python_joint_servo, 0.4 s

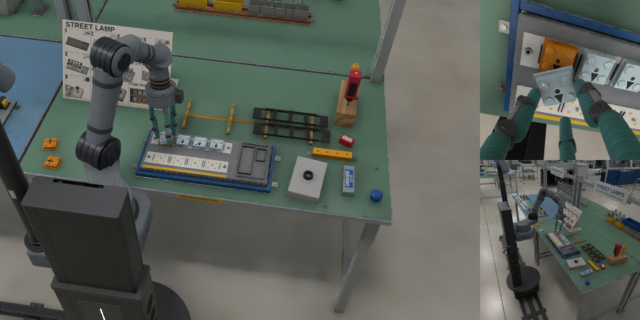R joints -26 48 17 116 -28 66 89, 433 -69 106, -20 -8 -98, 83 -55 -12, 50. Torso joints 687. Base. Camera -782 -449 1453, 65 6 -76, 14 -99 3
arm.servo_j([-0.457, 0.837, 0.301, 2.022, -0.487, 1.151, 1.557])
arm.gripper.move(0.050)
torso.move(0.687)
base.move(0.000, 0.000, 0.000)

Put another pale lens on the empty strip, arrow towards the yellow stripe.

arm.servo_j([-0.279, 0.921, 0.338, 1.974, -0.533, 1.195, 1.555])
arm.gripper.move(0.045)
